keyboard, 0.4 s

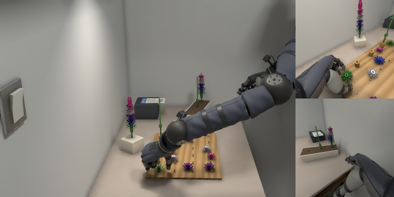R 441 548 1706, -45 86 -22, -49 -3 87, 96, tips 15 -12 123, 21 106 124, 4 106 125, -13 107 122, -28 104 102. L 8 618 1188, 16 91 39, 93 0 -37, 35, tips 15 -13 125, 15 -80 125, 6 -44 74, -10 -40 66, -21 -39 59. Camera 652, -1 30 95, 100 5 0

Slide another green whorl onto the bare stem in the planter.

L> f7 x1
